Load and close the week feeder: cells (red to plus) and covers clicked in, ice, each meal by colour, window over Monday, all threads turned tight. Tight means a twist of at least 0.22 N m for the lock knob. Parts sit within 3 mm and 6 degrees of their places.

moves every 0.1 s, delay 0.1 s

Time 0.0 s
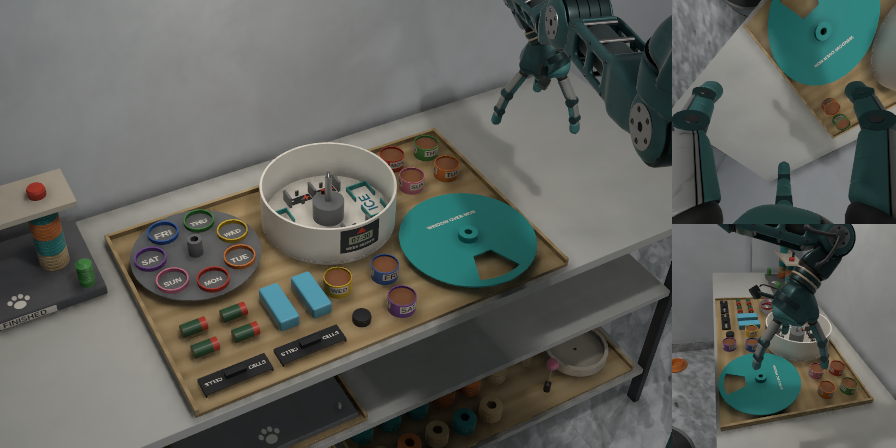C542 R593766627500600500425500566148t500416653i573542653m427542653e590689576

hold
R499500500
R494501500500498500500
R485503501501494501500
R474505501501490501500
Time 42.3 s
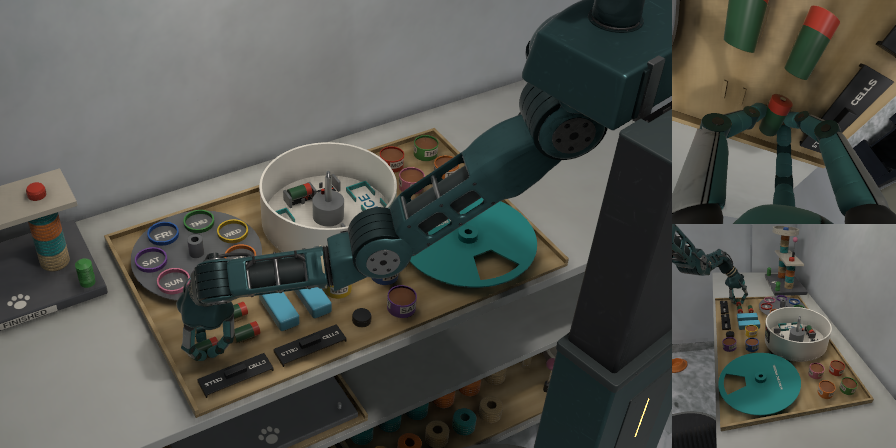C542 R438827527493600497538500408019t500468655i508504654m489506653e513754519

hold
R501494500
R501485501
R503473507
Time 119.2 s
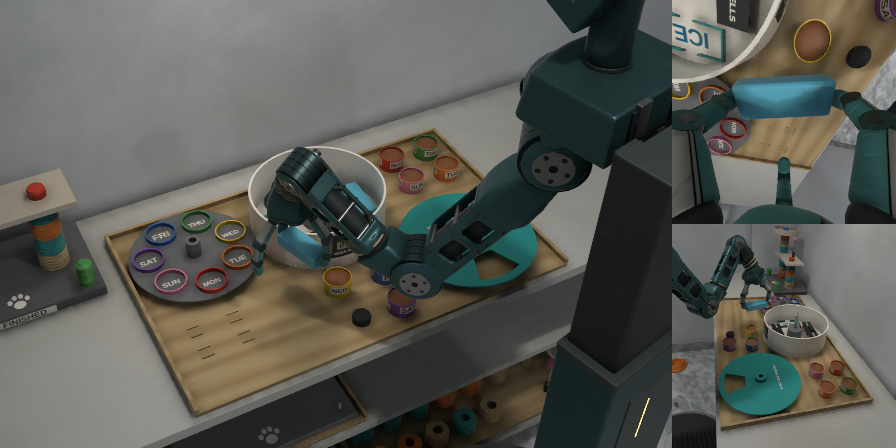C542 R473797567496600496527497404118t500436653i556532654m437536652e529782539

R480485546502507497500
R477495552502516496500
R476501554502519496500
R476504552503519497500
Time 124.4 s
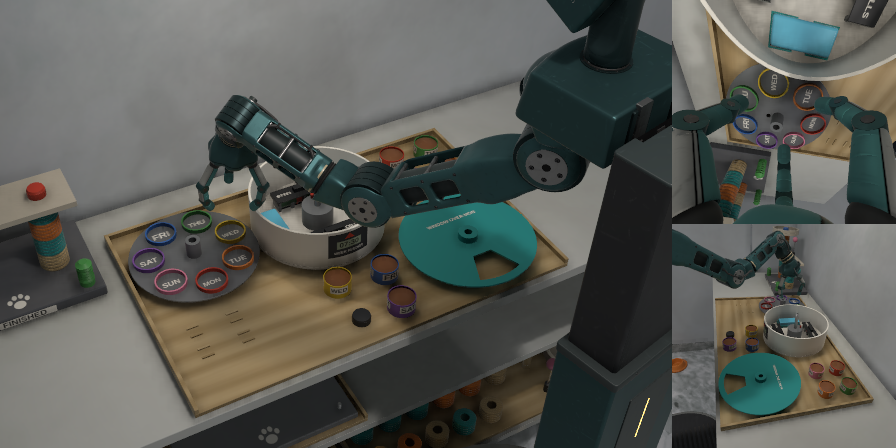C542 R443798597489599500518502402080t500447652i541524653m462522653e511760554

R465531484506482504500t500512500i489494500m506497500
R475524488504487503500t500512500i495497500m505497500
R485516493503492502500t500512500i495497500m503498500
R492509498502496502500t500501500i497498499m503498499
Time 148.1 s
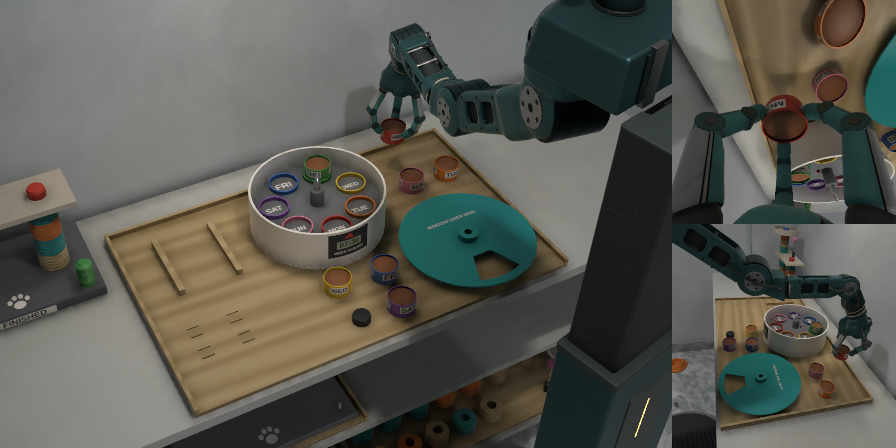C542 R528805667488599492486490401050t500468652i529517652m471517652e554741592

R498497493500498500500
R494494486500496500500
R488489474500492499500
R484485463500489499500
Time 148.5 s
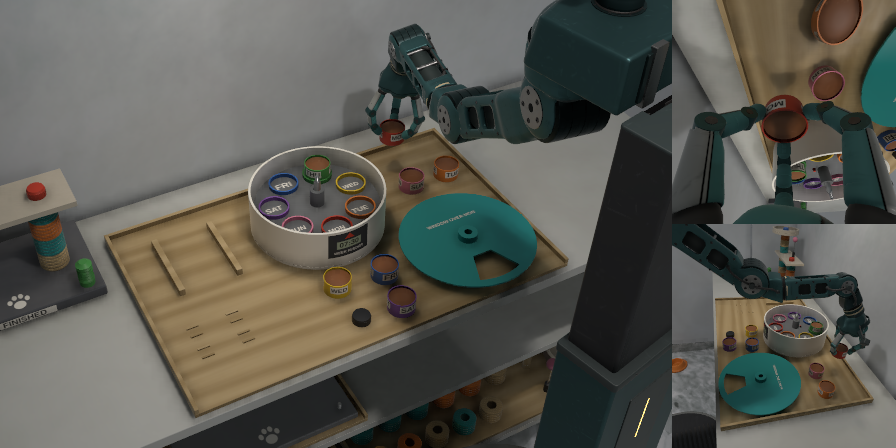C542 R526803663489599491491490401050t500468652i529517652m471517652e553748586

R481485455500487500500
R479486451500485500500
R478490449499484500500
R478496448499484500500
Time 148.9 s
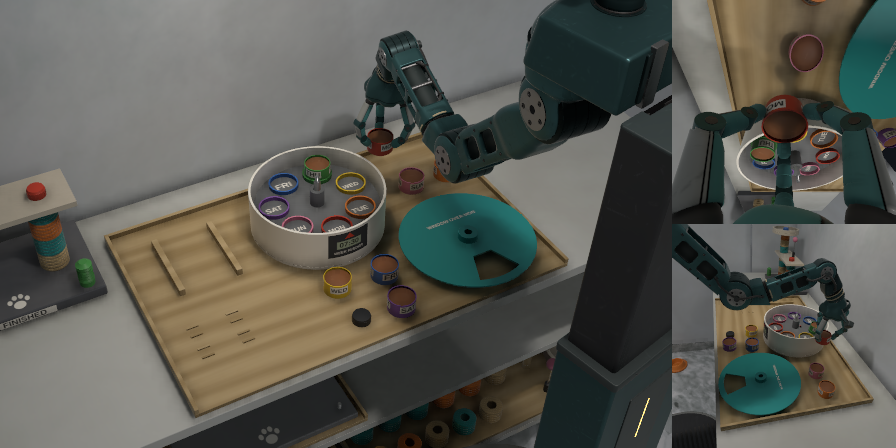C542 R517797643492599491511492401050t500468652i529517652m471517652e552759573

R478503449499485500500
R478507449499485500500
R478509449499485500500
R478510450499485500500
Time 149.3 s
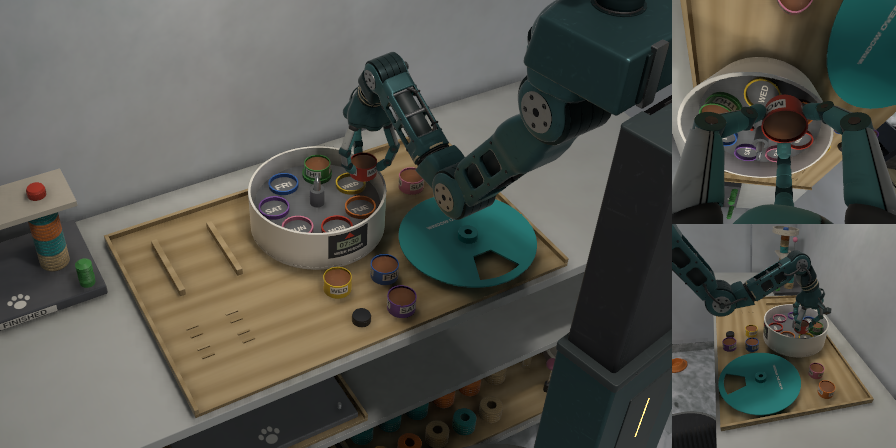C542 R509798623494599489531491405050t500468652i529517652m471517652e552765563

R479511453499485500500
R481510457499487500500
R486507468499491501500
R492504481499494501500
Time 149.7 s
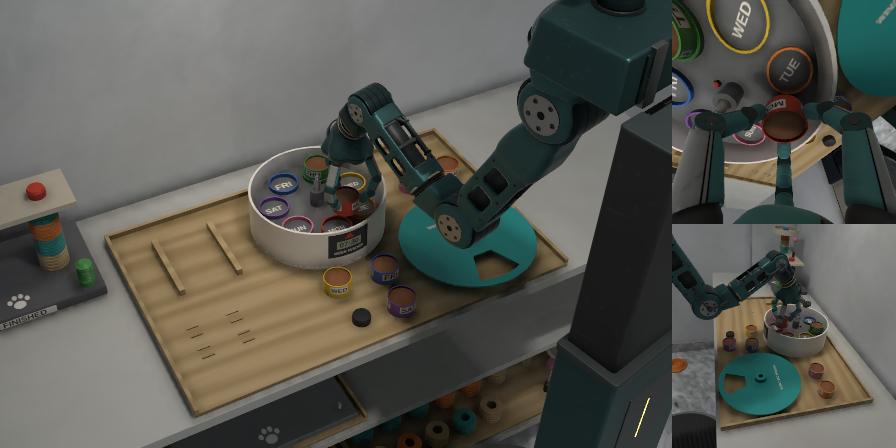C542 R500802603497599487550490414050t500468652i529517652m471517652e552770551

R497504492
R499503498
R500502500
R500501500
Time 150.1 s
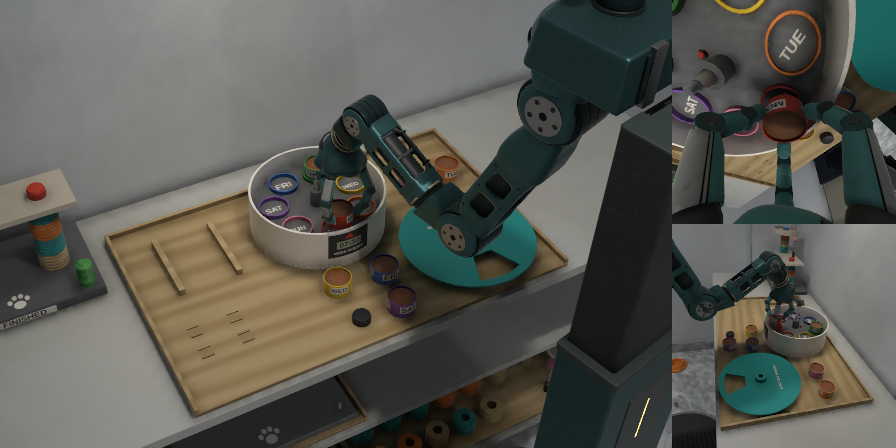C542 R498804597497599486555490417050t500468652i529517652m471517652e553771548

hold
hold
R500504502501500500500
R499509503502501500500
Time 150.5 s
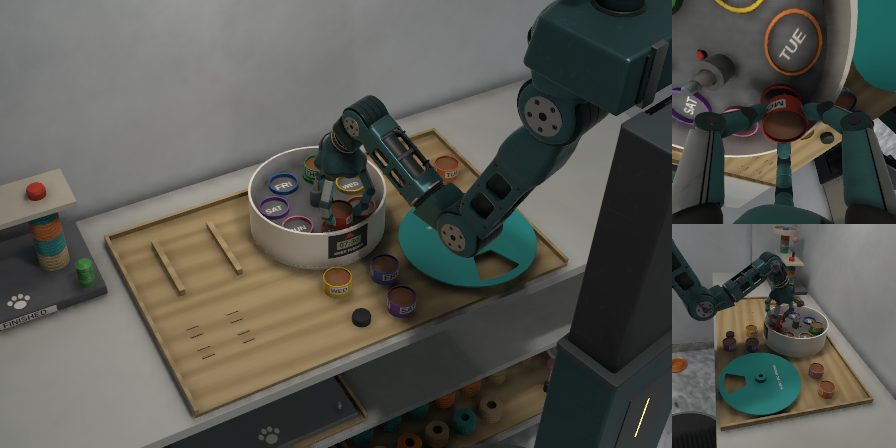C542 R498805598497599486555490417050t500468652i529517652m471517652e553771548

R499510502502501500500
R499509500
R500507500500499500500
R501506500
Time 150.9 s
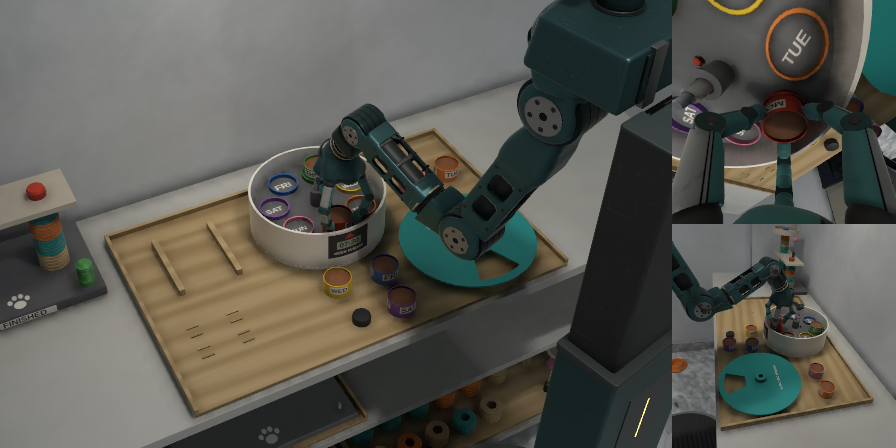C542 R497809598497599488555492417050t500468652i529517652m471517652e554772547

R501503500500499500500
R500501500
hold
hold
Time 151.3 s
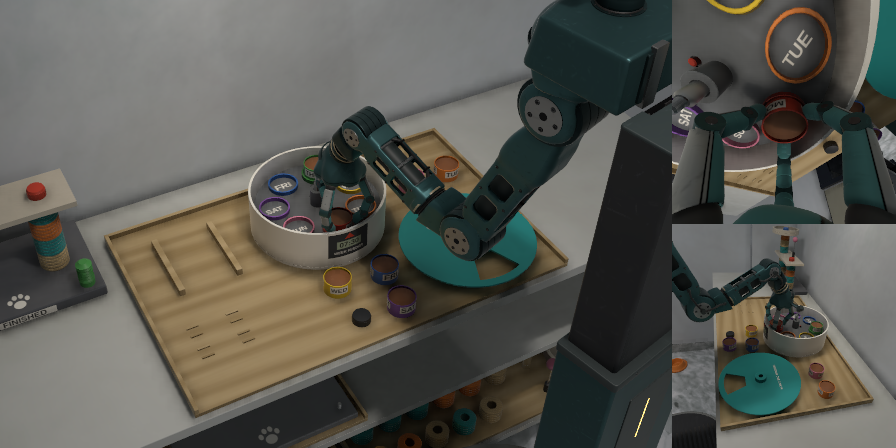C542 R498810598497599488555492417050t500468652i529517652m471517652e554772547

Rt500505499i493496498m507496498
R499500500501500500500t500499500i499500500m501500500
R499499500i501500500m499500500
R500498500t500499500i501501500m499501500
R500493501t500498500i502501500m498501500
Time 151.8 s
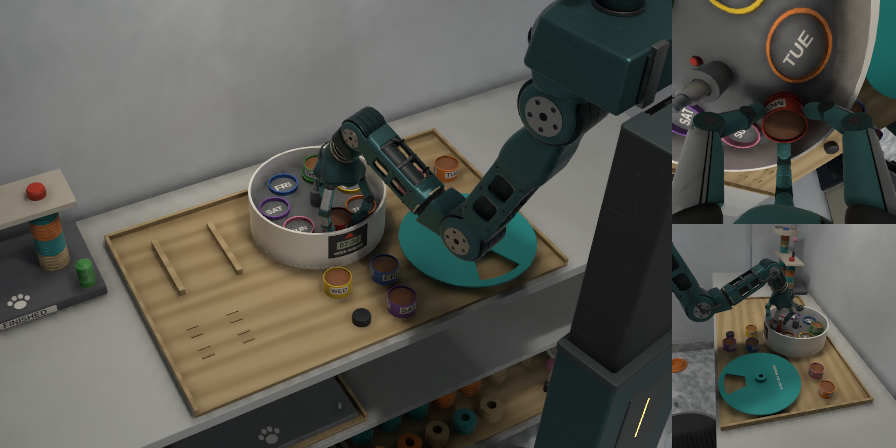C542 R497810598497599489555492417054t500466652i530518652m470518652e554772547

R502488502500501500500t500497500i502501500m498501500
R508486508500505499500t500493500i506503500m494503500
R516487516500510498500t500494500i505503500m495503500
R525487526501515497500
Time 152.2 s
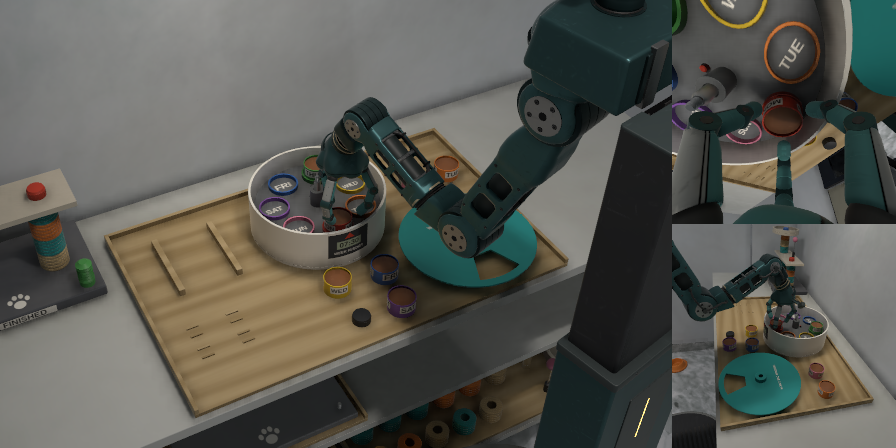C542 R501804602498599489549492413065t500460653i535520653m465520652e554771549

R532487532501519497500t500498500
R536490536501521496500
R537495537501522496500
R537498537501522496500
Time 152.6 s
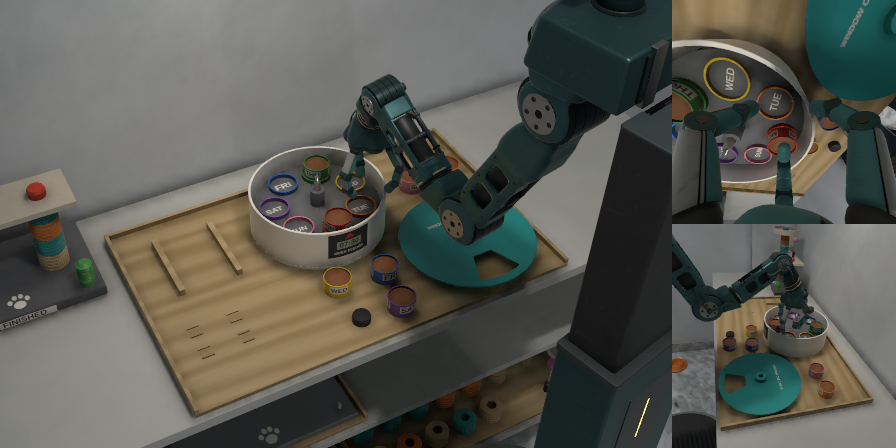C542 R516800617499600491520491402068t500458653i537521652m463521652e555769556

R537500537501522496500
R537504537502522496500
R536509537502522496500
R536513536502521497500
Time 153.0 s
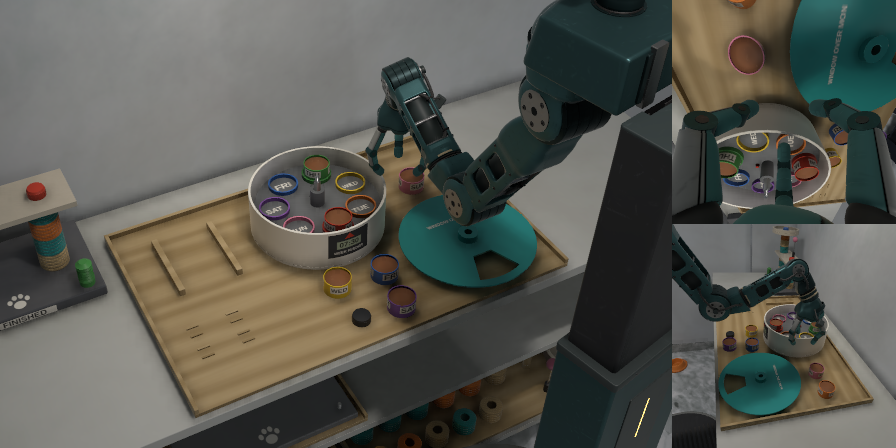C542 R530802631502600492490492401068t500458653i537521652m463521652e556766563

R535516536503521497500
R535518535503521497500
R534519534503520497500
R532519533503519497500
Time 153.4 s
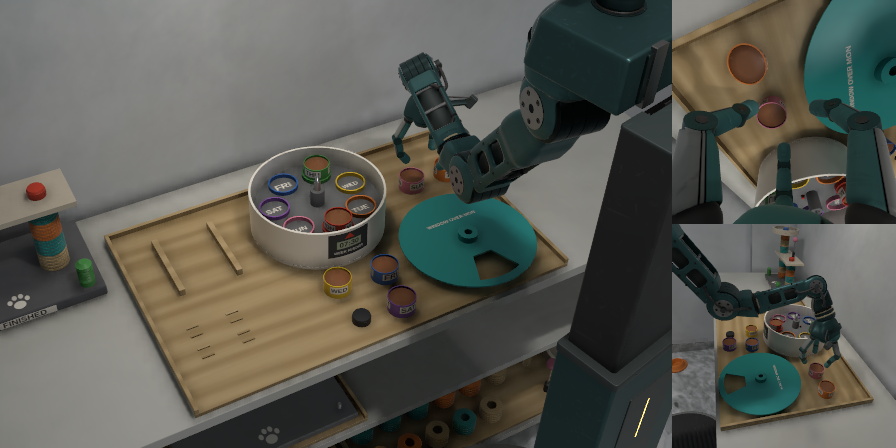C542 R548810648504600494456496410068t500458653i537521652m463521652e560760574

R529517529502517497500
R521512521502513498500
R512508513502508499500
R505505506
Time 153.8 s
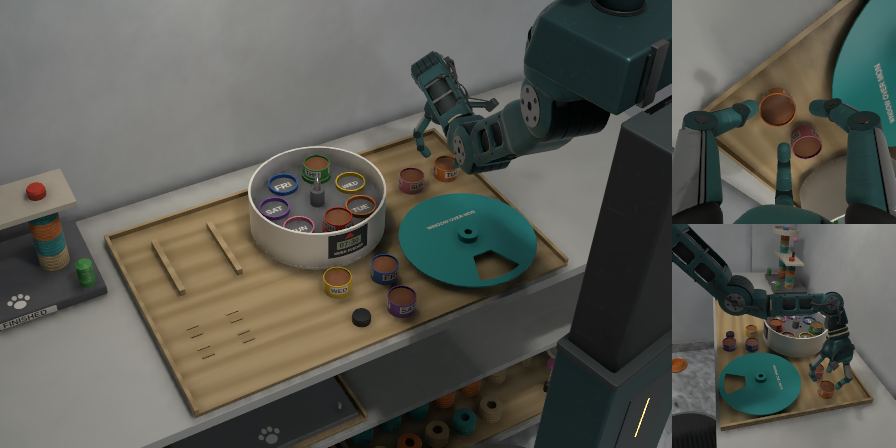C542 R558816658505600495439500421068t500458653i537521652m463521652e561754583

R501503502
R500502500
R500501500
R500501500
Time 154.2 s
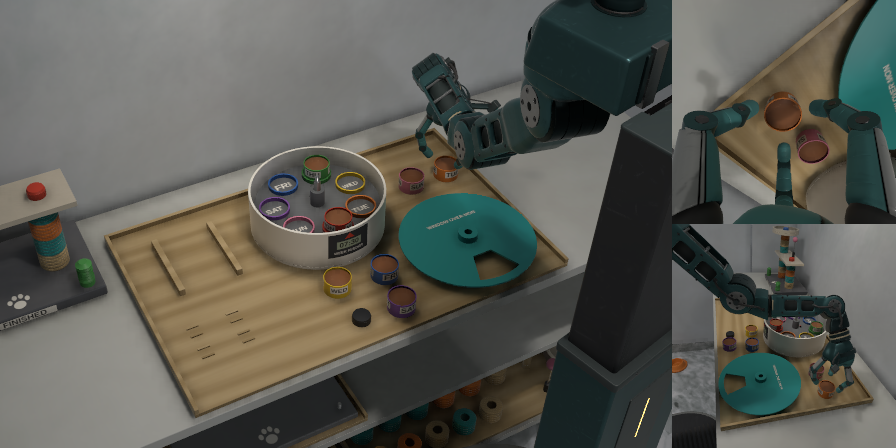C542 R558817658506600496438500421068t500458653i537521652m463521652e561753584

hold
hold
hold
R499507500t500505500i496497500m504498500
R498515500
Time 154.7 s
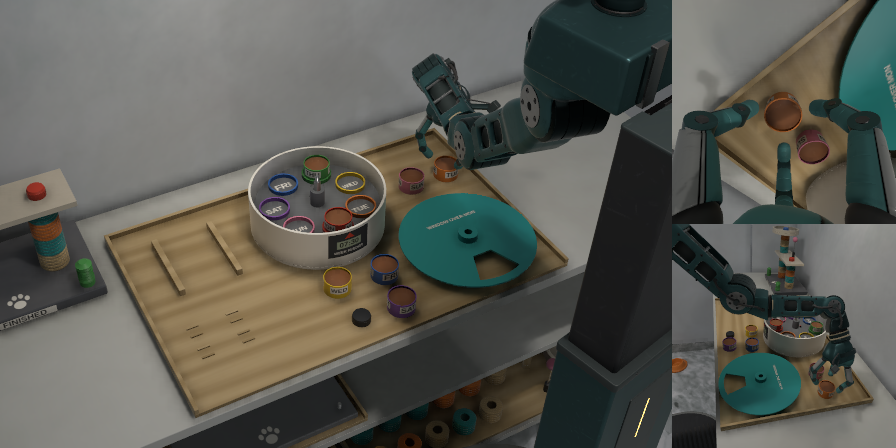C542 R558817659506600496438500421068t500458653i537521652m463521652e561753584

R498517500t500505500i496497500m504498500
R499515500t500505500i496497500m504498500
R500511500t500505500i496497500m504498500
R500505500t500505500i496497500m504498500
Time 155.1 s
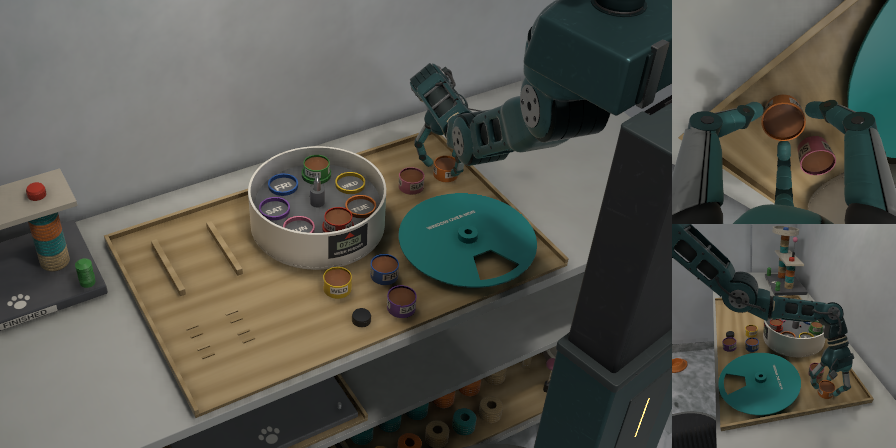C542 R557823659506600496438500421057t500464653i532518652m468519652e560752585

R500502500t500505500i496497500m504498500
Rt500503499i496498499m504498499
Rt500507498i491495497m509495497
R500501500500501500500t500511496i485492494m514492495
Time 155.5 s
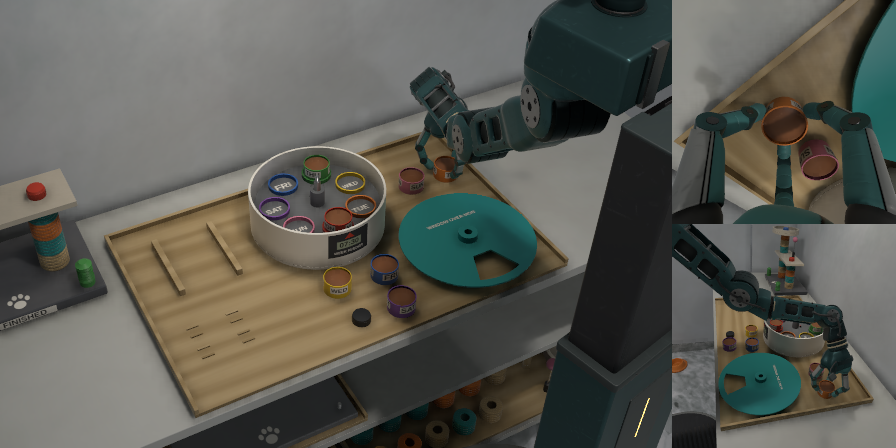C542 R558825659506600496438500421052t500467653i530517653m470518653e560751585

Rm514492495
hold
hold
R500491499
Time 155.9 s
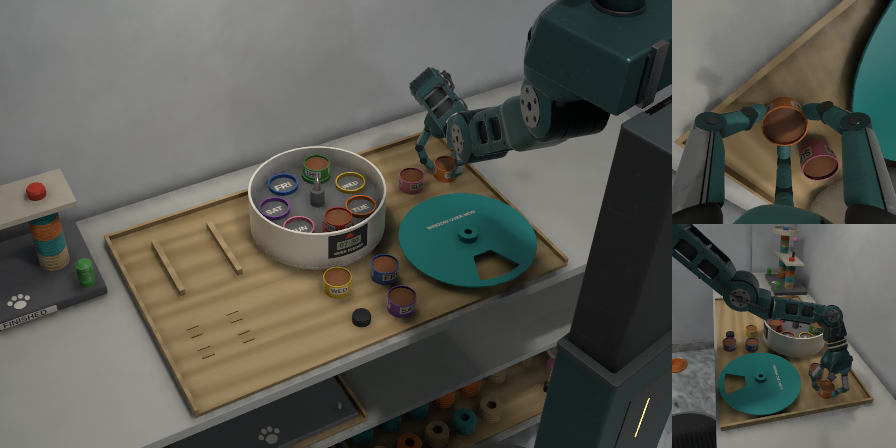C542 R558825659506600496438500422050t500468652i529517652m471517652e560751585

R498482498
R490472492
R481466482500501500500
R471465472500502500500
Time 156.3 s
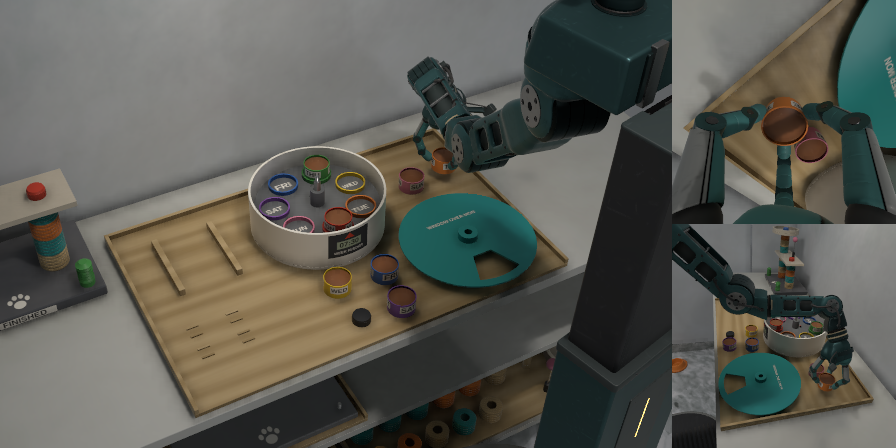C542 R553814655505600496437501422050t500468652i529517652m471517652e559756580

R463468464500503500500
R459471461499503500500
R457473459499503500500
R456478459
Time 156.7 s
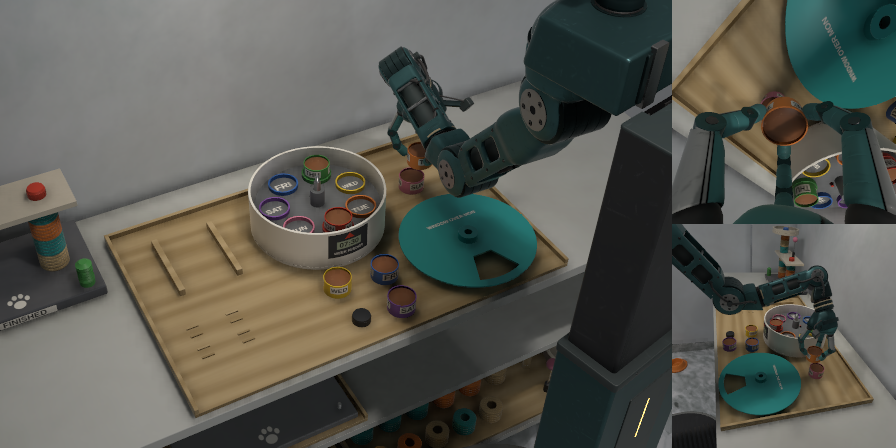C542 R539802641505600496435501424050t500468652i529517652m471517652e554760573

R456482458
R456489458499499500500
R456497458498498500500
R463507465499500500500
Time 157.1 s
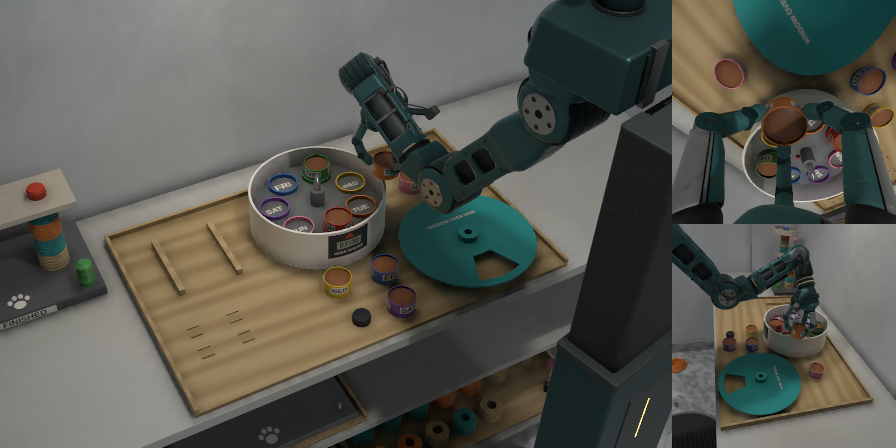C542 R517796621505600496435500424050t500468652i529517652m471517652e544761563

R473515476500503500500
R485518487500506500500
R494517495499507500500
R499512498
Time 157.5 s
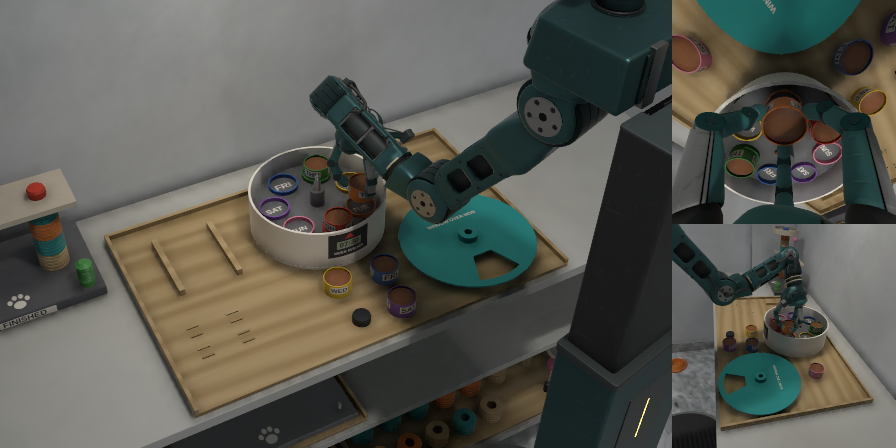C542 R509802614506600496430501428050t500468652i529517652m471517652e541762560

R499506500
hold
R500500500
R500500500
hold
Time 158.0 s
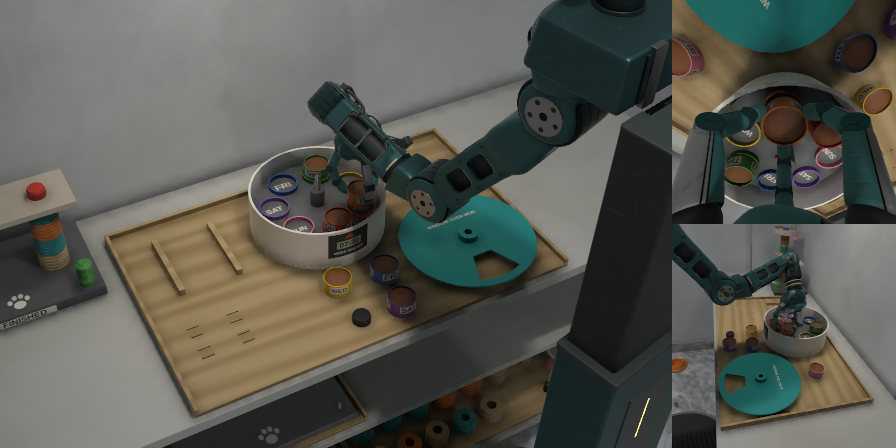C542 R509805613505600495429500430050t500468652i529517652m471517652e540762560

R500500500
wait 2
R500504500501500500500
R501508501501500499500
R501510500
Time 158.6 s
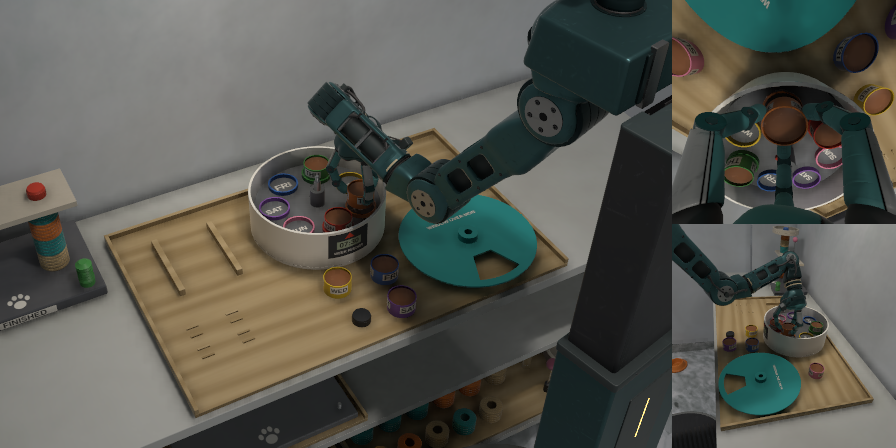C542 R509805613505600496429501429050t500468652i529517652m471517652e541762559

R500509500
R500508499
R500506499
R500503499
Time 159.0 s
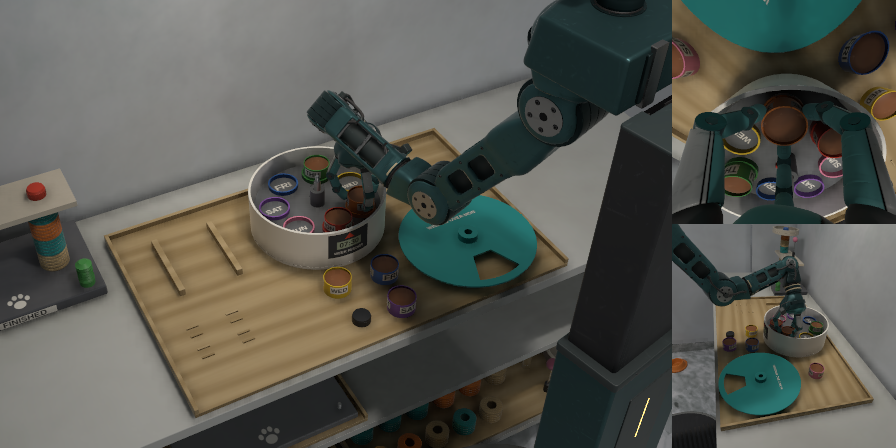C542 R509810613506600496429501430050t500468652i529517652m471517652e541762559

hold
hold
R500500501500501500500t500505498i493496498m507496498
Rt500500499i499500500m501500500
R500499500t500499500i501500500m499500500
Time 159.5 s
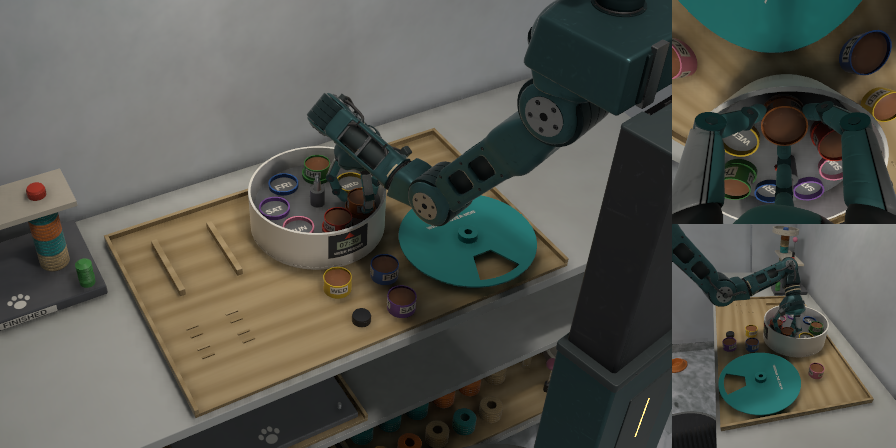C542 R509810613506600496429501430050t500468652i529517652m471517652e541762559

R500497500t500499500i501501500m499501500
R501491500t500498500i502501500m498501500
R502483503500499500500t500497500i502501500m498501500
R511477513499497501500t500492500i506503500m494503500
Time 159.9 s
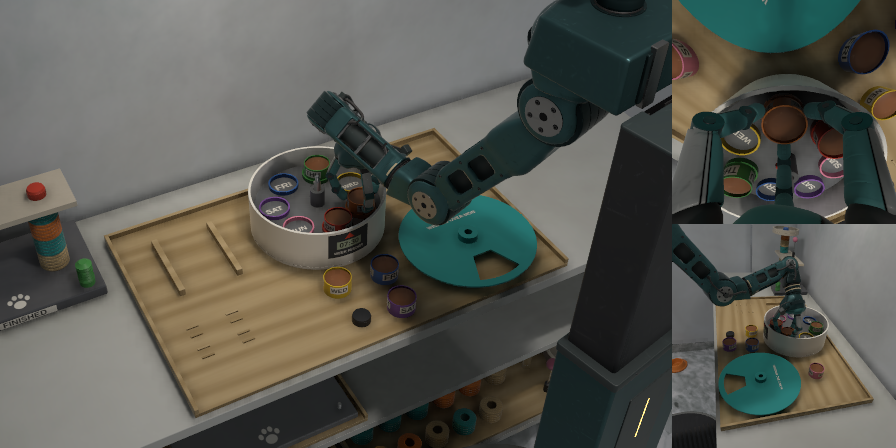C542 R509809613506600496429501430055t500465652i531518652m469518652e541762559

R520476524498496503500i505503500
R531484536497494505500m497502500
R538495545497492506500
R540507547498491506500
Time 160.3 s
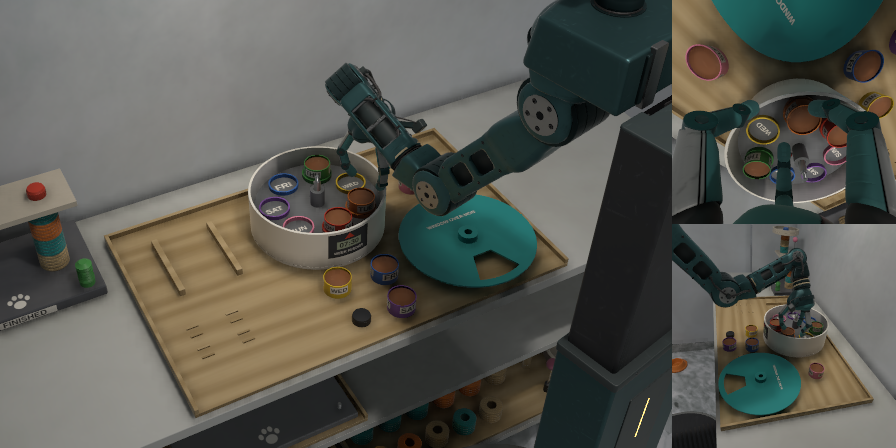C542 R517800623502600493433496426067t500458652i536521652m464521652e544761565

R538517545498492505500
R533527540498493505500
R527533533499494504500
R517529521500496503500
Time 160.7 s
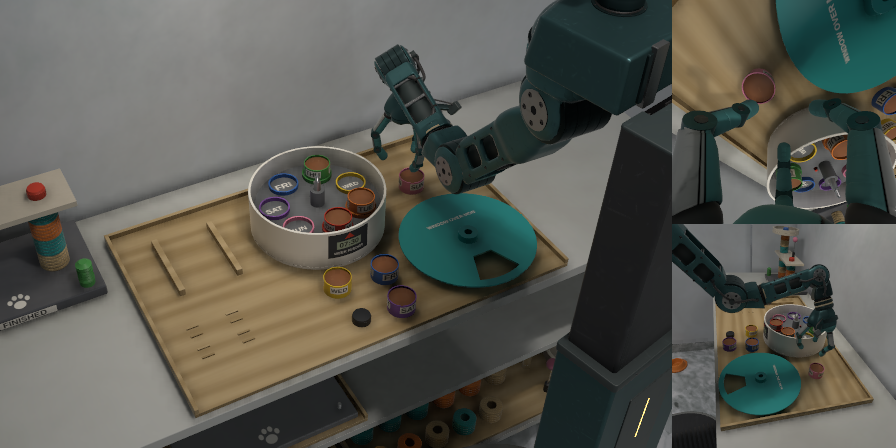C542 R534806642495599489443488419068t500458652i536521652m464521652e554758575

R508522509
R502513503
R500506500501500500500
R499502499
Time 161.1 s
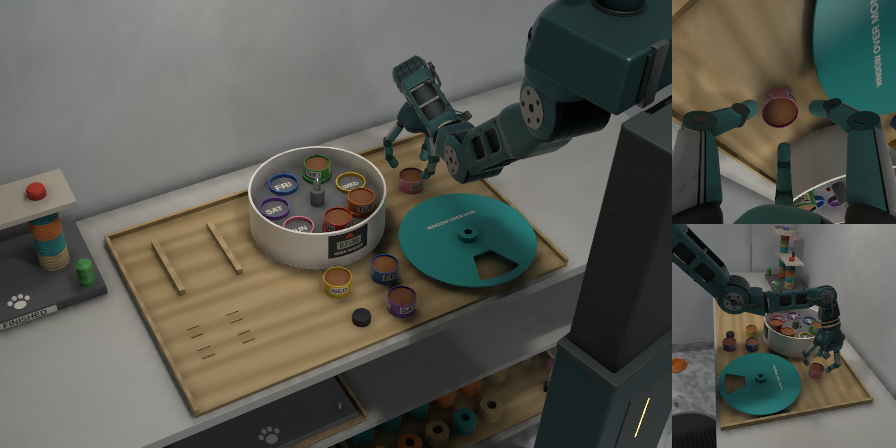C542 R539816648492599488447486417068t500458652i536521652m464521652e557756578

R499502499
hold
R501501500
hold
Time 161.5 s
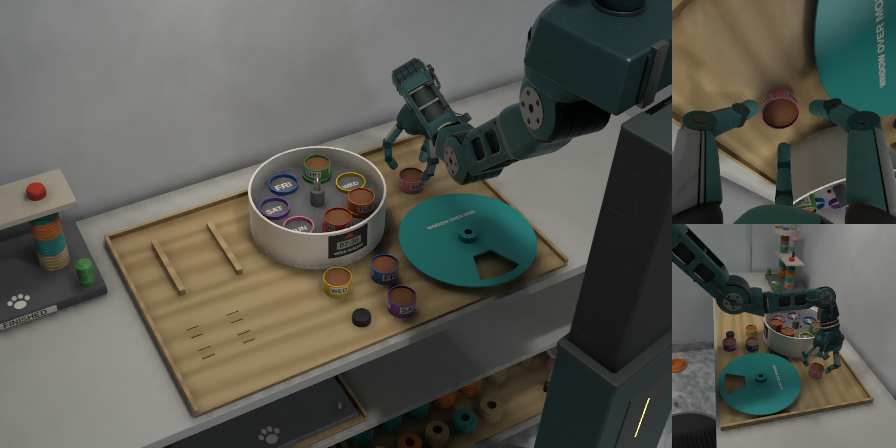C542 R538817648492599488447486417068t500458652i536521652m464521652e557757578

hold
R498507500t500502500i498499500m502499500
R497515501500499500500t500505500i496498500m504498500
R498516501
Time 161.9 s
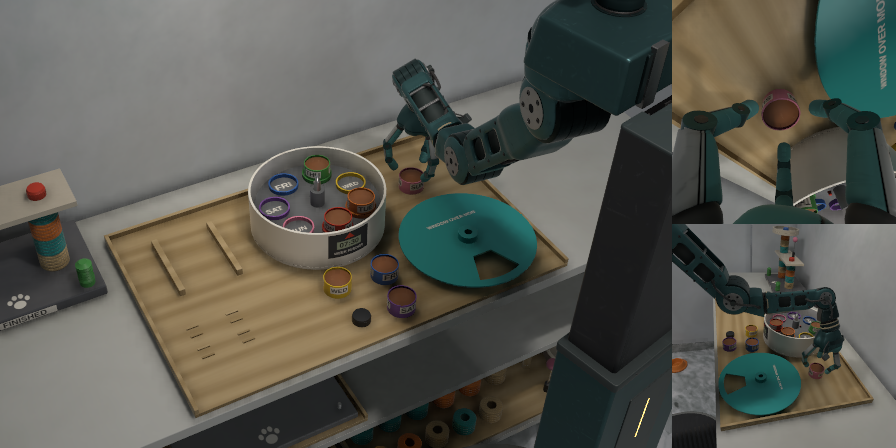C542 R538819648493599488447486416066t500459652i536521652m464521652e556756578

R500514500t500505500i496497500m504498500
R500510500t500504500i496497500m504498500
R500505500t500504500i496497500m504498500
R500502500t500504500i496498500m504498500
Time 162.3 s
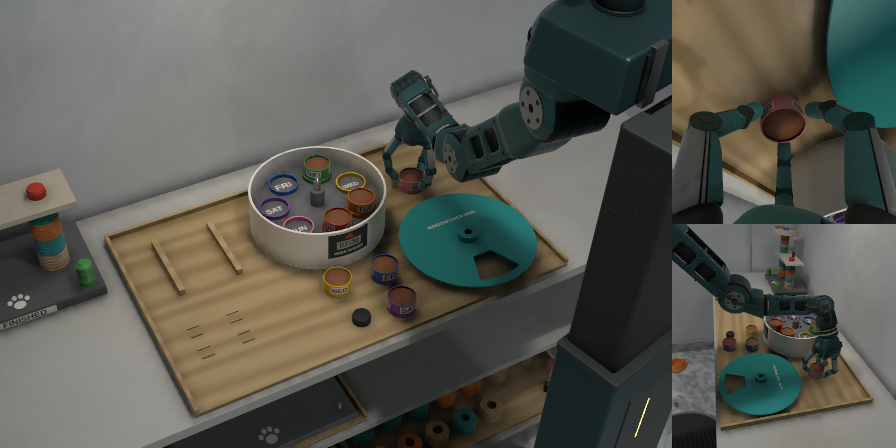C542 R538825648493599488447486416055t500465652i531518652m469518652e556756579

Rt500499500i499499500m500500501
Rt500503499i495497498m505497498
Rt500508497i490494496m511494496
Rt500512497i486492495m515491494
Rt500511497m514492495
hold
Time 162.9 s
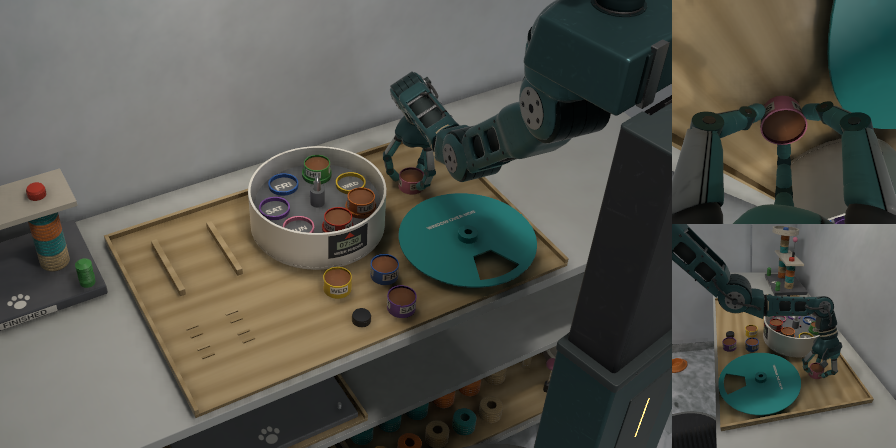C542 R538825648493599488447486416050t500467652i528516652m471517652e556756579

hold
R500491500
R498481498
R491468493
